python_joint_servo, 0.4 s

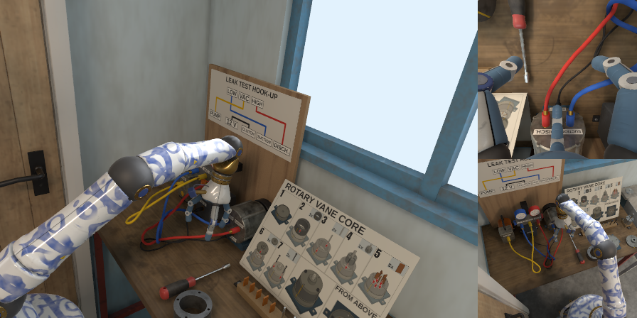R joints 19 48 28 54 -17 95 -46, 590 -51 920, -24 5 -97, 64 76 -12, 103, tips 0 -60 147, 52 30 147, -52 30 147. Torso joints 419. Base. Camera -35 -638 1536, 72 56 -41, 65 -75 10
arm.servo_j([0.327, 0.844, 0.485, 0.947, -0.295, 1.656, -0.794])
arm.gripper.move(0.103)
arm.move_thumb(0.000, -0.060, 0.147)
arm.move_index(0.052, 0.030, 0.147)
arm.move_middle(-0.052, 0.030, 0.147)
torso.move(0.419)
base.move(0.000, 0.000, 0.000)

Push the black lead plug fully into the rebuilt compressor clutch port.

arm.servo_j([0.322, 0.875, 0.477, 0.962, -0.301, 1.611, -0.791])
arm.gripper.move(0.104)
